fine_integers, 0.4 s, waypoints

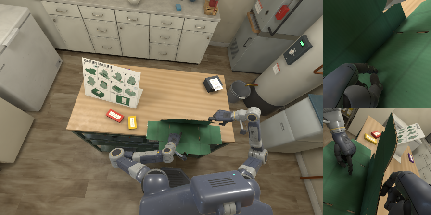R 456 -163 1064, 2 9 -100, 22 97 9, 28, tips 16 17 107, 16 77 108, 6 43 74, -10 40 66, -21 39 59. L 377 63 873, 22 -10 -97, -90 37 -24, 0, tips 33 -78 94, 29 -112 121, 5 -40 64, -10 -37 59, -22 -38 54. Base. Camera 75 250 1972, 45 -6 -89, 4 -100 9
45613,-16332,106444,3532,31049,1395,2840,1605,1682,10664,1598,7709,10761,607,4335,7417,-1011,4004,6603,-2132,3928,5945,37664,6303,87313,-16619,24977,-3136,0,3313,-7813,9427,2885,-11183,12103,537,-4028,6432,-967,-3738,5895,-2221,-3772,5408,0,0,0

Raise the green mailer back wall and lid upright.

45556,-15784,103924,-417,31344,-55,2806,1595,1714,10645,1522,7643,10717,599,4340,7440,-1007,4008,6587,-2099,3931,5948,37447,6479,85945,-16746,25300,-2213,0,3349,-7788,9422,2793,-8964,12693,539,-4030,6424,-946,-3760,5960,-2208,-3776,5399,-6,-1,0
